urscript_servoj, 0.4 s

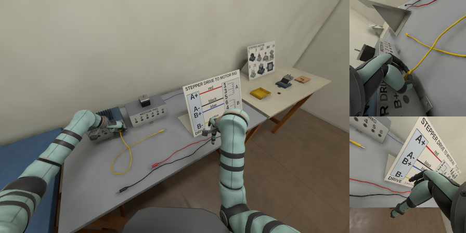R joints 24 -8 -3 123 37 -134 53, 449 -150 148, 0 0 -100, 100 0 0, 61, tips 13 -11 103, 13 89 104, 5 37 63. L joints 26 45 -12 81 96 -81 -31, 514 332 38, 10 6 -99, -52 86 0, 0, tips 16 -29 90, 16 -47 91, 5 -38 53. Torso joints 316. Base. Camera 105 4 598, 70 3 -71, 4 -100 0
servoj([0.4181, -0.1458, -0.0523, 2.1488, 0.6490, -2.3456, 0.9249]) # right
rq_move(63) # right
set_thumb([0.013, -0.011, 0.103]) # right
set_index([0.013, 0.089, 0.104]) # right
set_middle([0.005, 0.037, 0.063]) # right
servoj([0.4573, 0.7905, -0.2106, 1.4177, 1.6771, -1.4166, -0.5498]) # left
rq_move(254) # left
set_thumb([0.016, -0.029, 0.090]) # left
set_index([0.016, -0.047, 0.091]) # left
set_middle([0.005, -0.038, 0.053]) # left
set_torso([0.316])
set_base([0.000, 0.000, 0.0000])

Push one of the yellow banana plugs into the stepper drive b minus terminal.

servoj([0.4214, -0.1436, -0.0532, 2.1409, 0.6473, -2.3410, 0.9256]) # right
rq_move(64) # right
set_thumb([0.013, -0.010, 0.103]) # right
servoj([0.4193, 0.7720, -0.1844, 1.4664, 1.5203, -1.2958, -0.6419]) # left
rq_move(255) # left
set_thumb([0.018, -0.050, 0.077]) # left
set_index([0.021, -0.027, 0.075]) # left
set_middle([0.005, -0.037, 0.054]) # left
set_base([0.000, 0.000, 0.0001])
